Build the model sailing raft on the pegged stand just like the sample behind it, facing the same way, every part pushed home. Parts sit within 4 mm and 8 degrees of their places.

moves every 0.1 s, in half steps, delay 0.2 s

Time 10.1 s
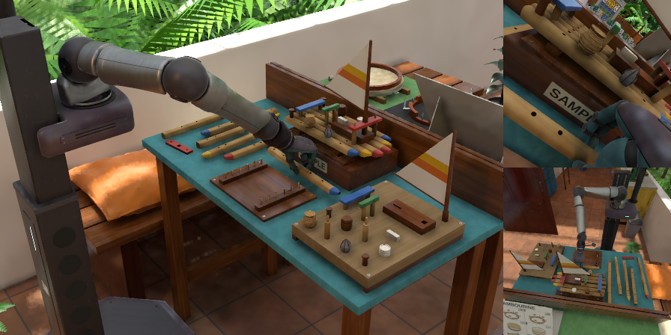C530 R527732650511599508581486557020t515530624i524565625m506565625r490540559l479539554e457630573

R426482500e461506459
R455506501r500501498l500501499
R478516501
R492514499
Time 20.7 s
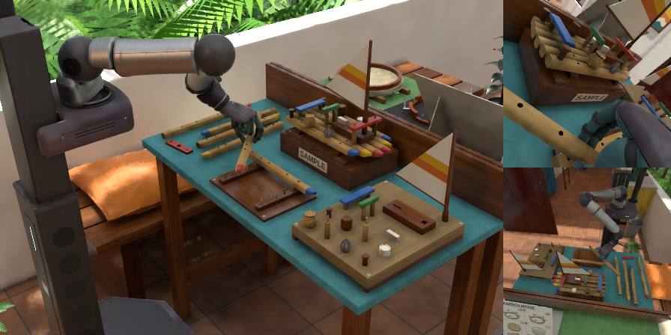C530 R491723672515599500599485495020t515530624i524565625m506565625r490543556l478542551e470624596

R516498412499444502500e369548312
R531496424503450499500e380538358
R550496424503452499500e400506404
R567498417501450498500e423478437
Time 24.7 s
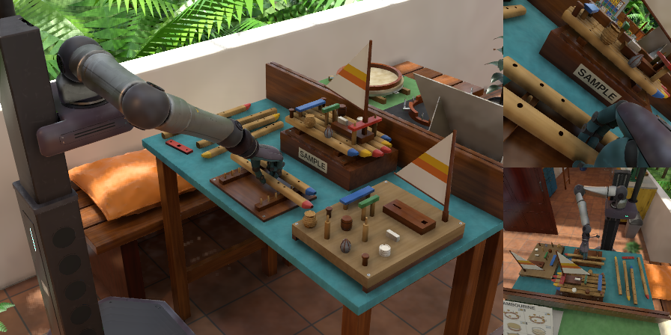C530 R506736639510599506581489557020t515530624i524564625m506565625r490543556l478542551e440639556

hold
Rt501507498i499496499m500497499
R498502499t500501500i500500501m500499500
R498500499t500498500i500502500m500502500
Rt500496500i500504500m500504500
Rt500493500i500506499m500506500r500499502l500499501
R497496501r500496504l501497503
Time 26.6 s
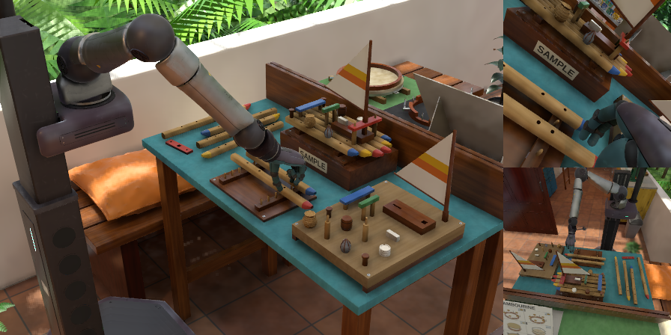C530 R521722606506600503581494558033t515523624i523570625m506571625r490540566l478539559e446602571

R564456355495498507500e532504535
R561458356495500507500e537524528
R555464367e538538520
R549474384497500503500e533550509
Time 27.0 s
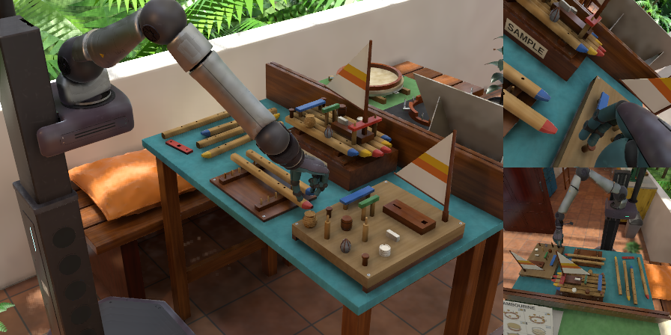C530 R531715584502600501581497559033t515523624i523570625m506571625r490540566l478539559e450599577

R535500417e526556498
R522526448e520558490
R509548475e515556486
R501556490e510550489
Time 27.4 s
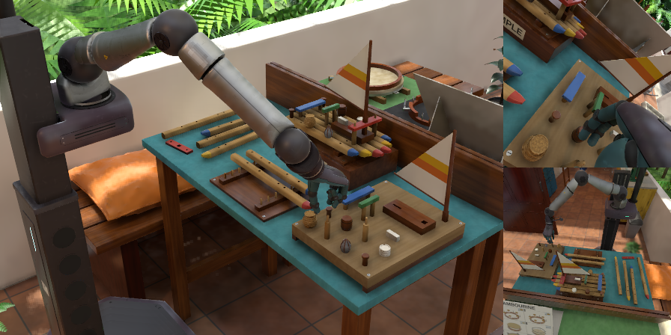C530 R539713566500600500581500558033t515523624i523570625m506571625r490540566l478539559e455606580

R499552497e508542490
R497540501
R497524501
R497512501500500500500
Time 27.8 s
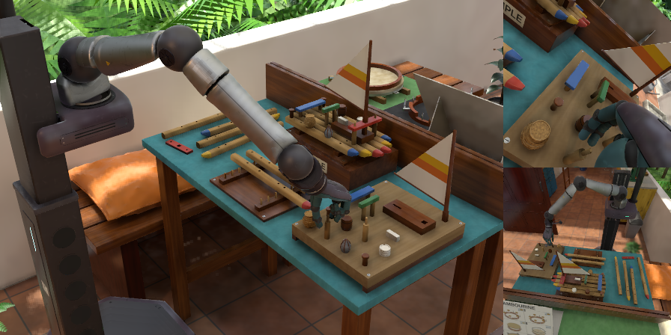C530 R540721564500600500581500559033t515523624i523570625m506571625r490540566l478539559e458615578

hold
hold
hold
hold
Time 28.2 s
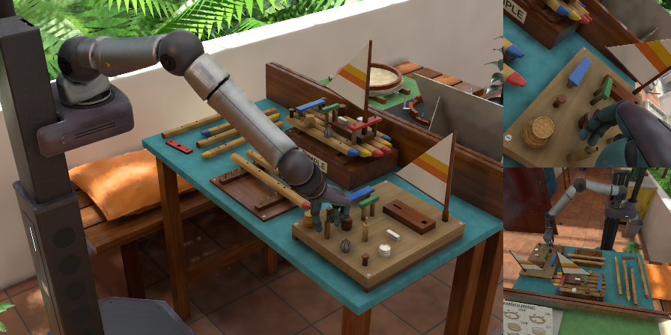C530 R540724564500600500581500559033t515523624i523570625m506571625r490540566l478539559e458617577

Rt500505500i500496500m500496500
hold
Rt500505500i500496500m500496500
Rt500505500i500496500m500495500
Rt500504500i500496500
Rt500504500i500496500m500495500
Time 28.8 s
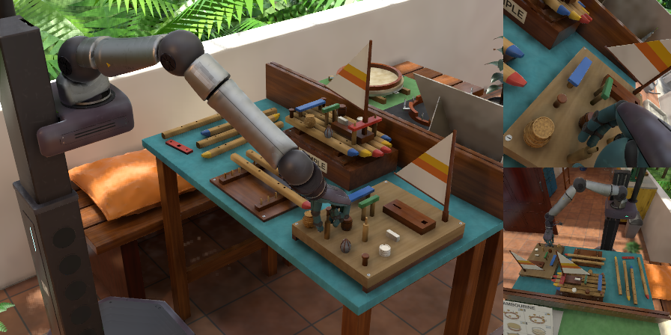C530 R540724564500600500581500559025t515527624i523567625m506567625r490540566l478539559e458617577

Rt500504500i500495500m500495500
Rt500505500i500495500m500495500
Rt500505500i500495500m500495500
Rt500505500i500495500m500495500
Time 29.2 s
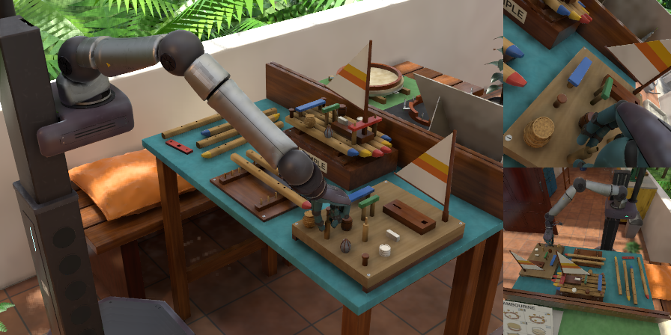C530 R540724564500600500581500559015t515532624i524562625m506562625r490540566l478539559e458617577

Rt500500499i500495500m500501500
Rt500499500i500495500m500501500
Rt500505499i500499500m500497499
Rt501512497i499497498m500493498r500501498l500500499
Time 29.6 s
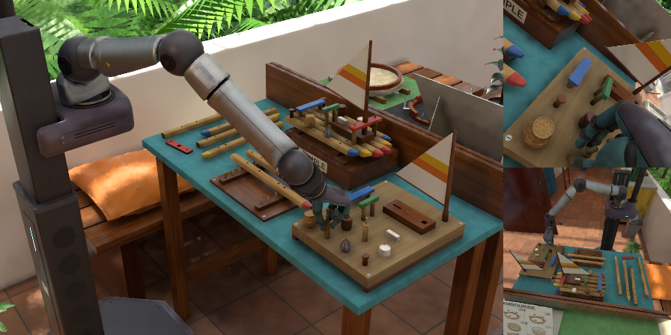C530 R540724564500600500581500559008t515534625i524557626m506558626r490540566l478539559e458617577

Rt501514496r500500497l501500497
Rt501513496i499496498m499493497
R498492499t501513496r500500497
R498482499i499495498m499492496r500500497l500500498
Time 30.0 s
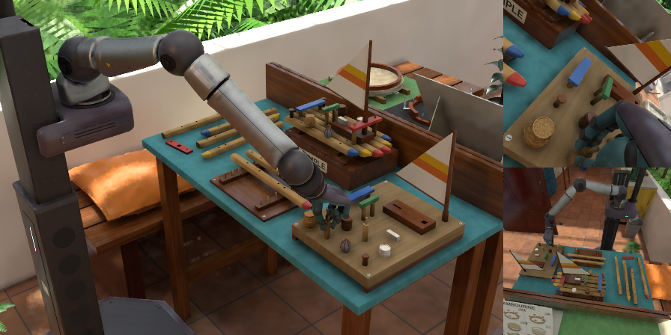C530 R540724564500600500581500559006t515536625i524555625m507558626r490540565l479539558e458617577

R497468501l500500498
R497456501r500500497l500500498
R494442506i499496499r500500497l500501498
R488428515
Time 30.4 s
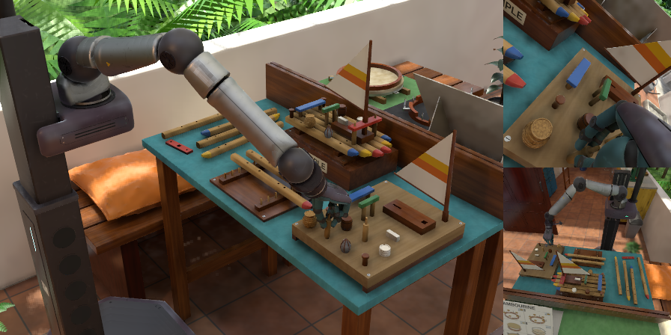C530 R540722564500600500581500559005t516537624i524555625m506558626r491540561l479540555e458616578

R475422542t500512496r499501497l500501498e474416519
R458422577e465396528
R438438610e456390534
R426458633t500514495i499495498m500491496r500501499l500501499e455396537
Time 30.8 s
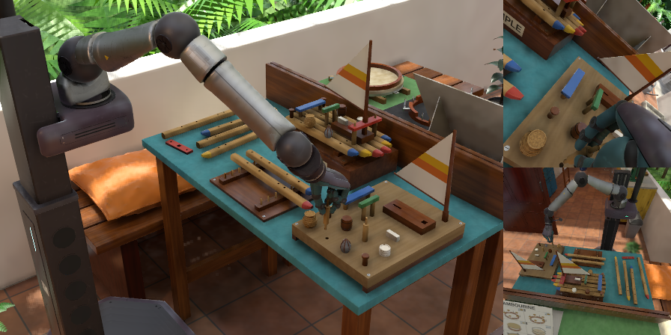C530 R538712567500600500581500559005t516537624i524555625m506558626r490540558l479541553e456606580

R418476645t500515495m500490496r500502499e456410535
R416488651t500517494i498494497m500489495l500501499e458426530
R413496652e460440524
R413498652e463452515
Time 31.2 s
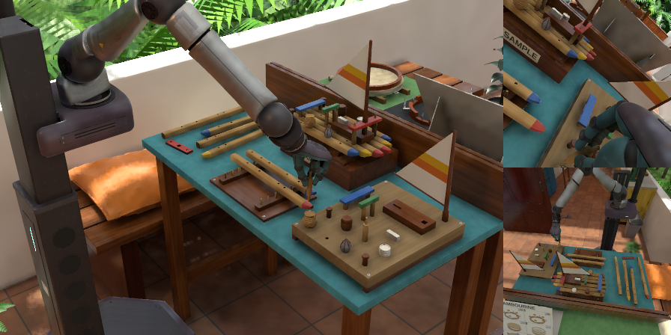C530 R528704586500600500581500558004t515537624i524554625m506558626r490542556l478542551e449589585

R413500652i499494498e466464505
R412498654e469480487
R412500654
R411500651
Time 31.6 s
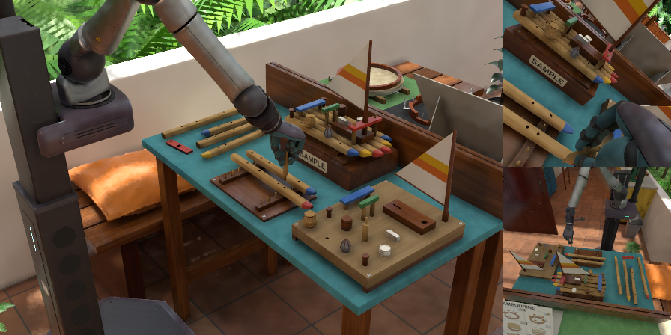C530 R513703614500600500581500558004t515537624i523554625m506558626r490542556l478542551e441580588

R411500651e494556426
R414496650e512572434
R417494651
R417494651
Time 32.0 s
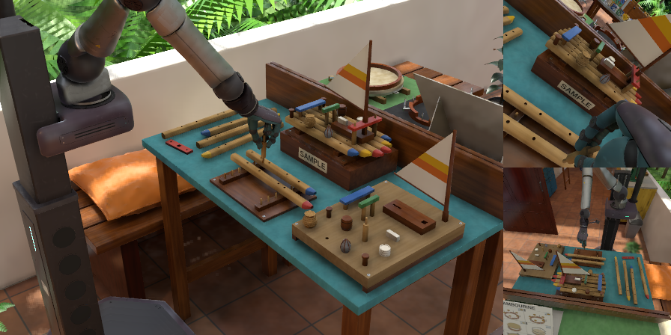C530 R500704636500600500581500558004t515537624i523554625m506558626r490543556l478542551e439584580

R417498651
R417500651e590564557
R417508651
R416520649t500514495i499496499m499490495
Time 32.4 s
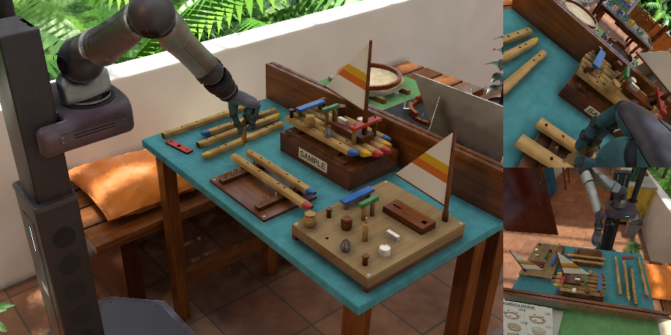C530 R487703661500600500581500559004t515537624i523554625m506558626r490543556l478542551e447596576

R420540637t500512496i499497499
R431562620t500511496m499491495
R447578590
R466582556m500491496
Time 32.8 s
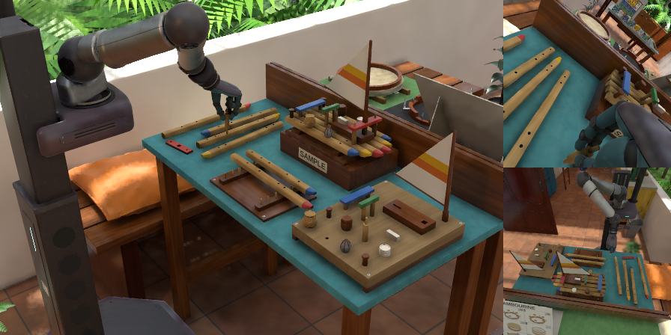C530 R474706685500600500581500559004t515537624i523554625m506558626r490543556l478542551e463608592

R480572527
R490554509
R495536502
R498520499
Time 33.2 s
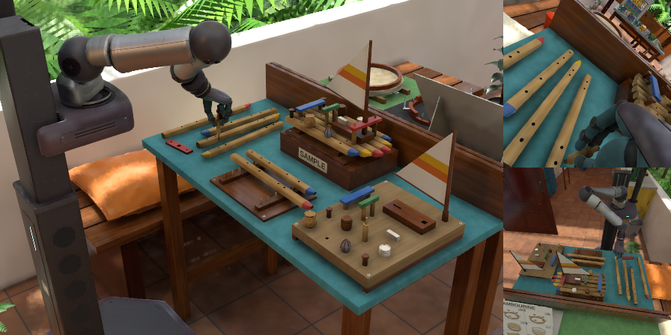C530 R467719697500600500581500559005t515537624i523554625m506558625r490543556l478542551e473623606

hold
hold
hold
hold
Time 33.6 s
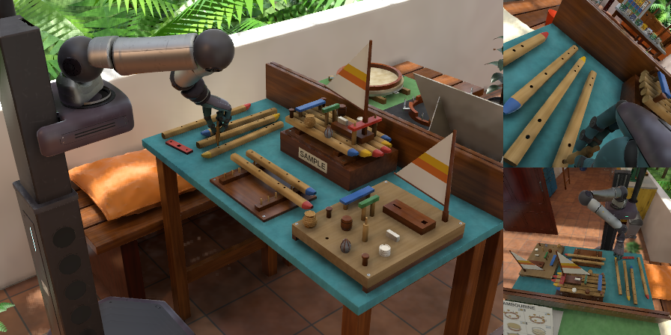C530 R467724697500600500581500559005t515537624i523554625m506558626r490543556l478542551e474627607

hold
hold
R501498498
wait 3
R496502499499500496500
R494504498501500492500
R494508500t499512496i500498499
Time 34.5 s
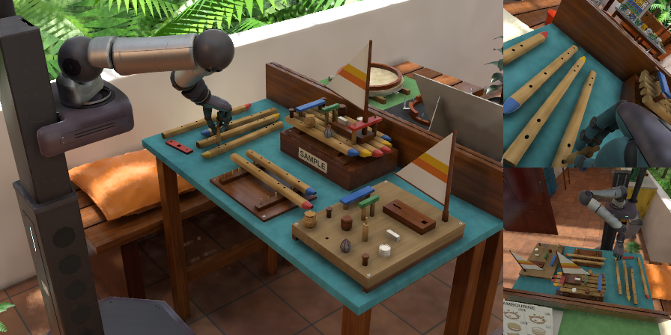C530 R467724697500600500581500559005t515537624i523554625m506558626r490543556l478542551e474627607

R494510498502500494500
R496512499
R498512499
R499510502497500503500
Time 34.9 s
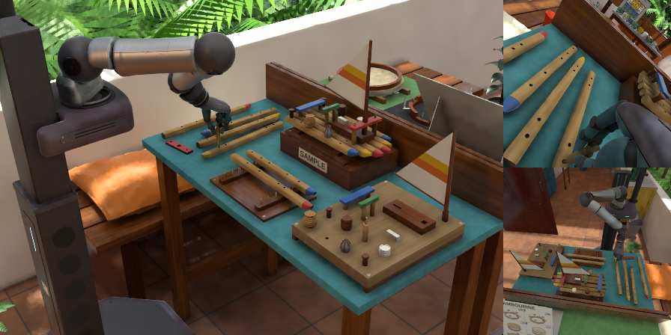C530 R467725697504600501581497559005t515537624i524555625m506558626r490543556l478542551e474629608

R501510503
R498510499500500500500t499513496i499497499m500489495
R495510496504500495500t499515495i499496499m500488494
R496510494503500499500t499516495m499488494
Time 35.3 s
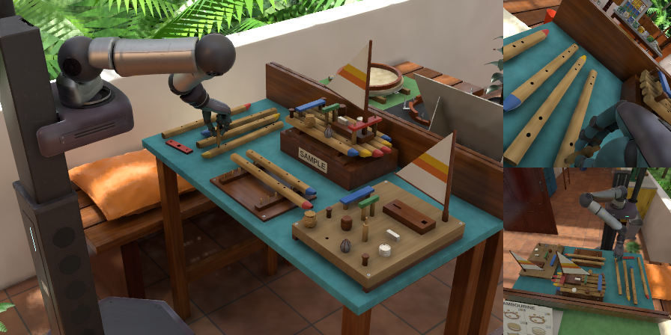C530 R467727697503600500581498559005t515537624i524554625m506558626r490543556l478542551e474630609

R499510497497500503500t499516494
R501512498499500502500
R496512499503500497500t500516494
R496512499501500498500
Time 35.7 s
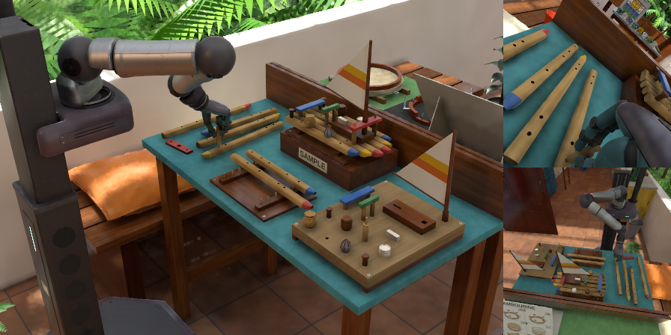C530 R467728697504600500581497559003t515537624i524554625m505558625r490543556l478542551e474631609

R498512499497500503500
R498512499499500502500
R497510497503500497500
R497512497500500500500
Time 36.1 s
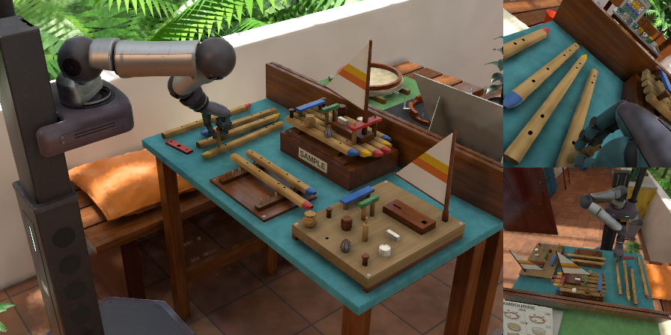C530 R467729697504600500581497559003t515538624i524554625m505558625r490543556l478542551e475633609

R500510500496500505500
R498512499499500502500
R496512499504500495500
R495512496503500497500
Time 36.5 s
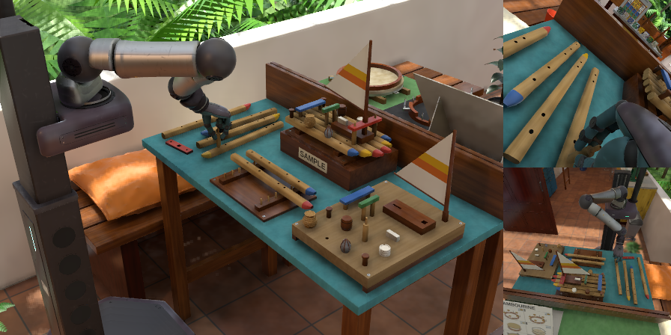C530 R467730697503600500581497559003t515538624i524554625m505558625r490543556l478542551e475633609

R497510497500500500500
R499510497
hold
Rt499514495i499496498
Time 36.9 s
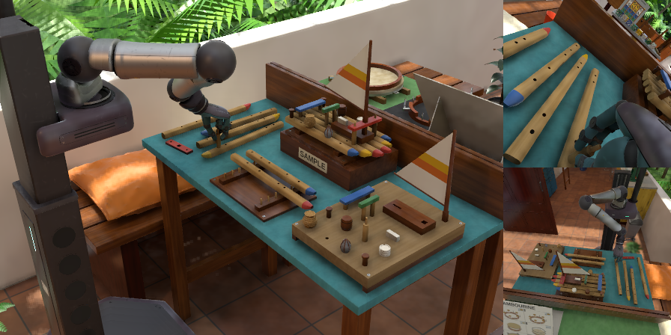C530 R467730697505600501581495559003t515538624i524554625m505558625r490543556l478542551e475635609

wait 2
R499506497t499507498i499498500m500494498
R499504497t500501500i500500501m500500501
R499502497t500498500i500502500m500502500
Rt500496500i500504500m500504500
R498500499t500492500i501511500m500508499r500499502l500499501
R498496499t500491500i501513500m501509500r500497503l501498505
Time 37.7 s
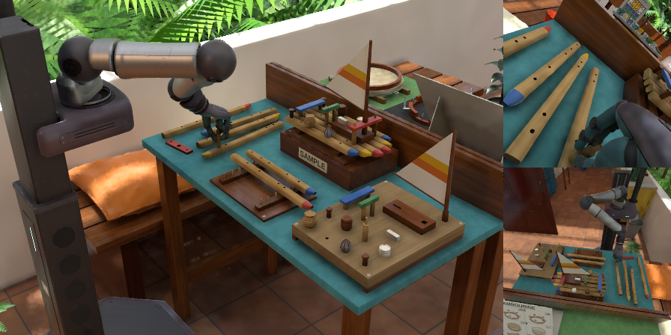C530 R467731697505600501581496559007t515536624i524554625m505560626r490543556l478542551e475634609

R498488499t500494500i500508500m501504500r500498506l500499503
R498480499m501500500r500499504l501499506
R498468499r500500503l500499504
R498454499r500500502
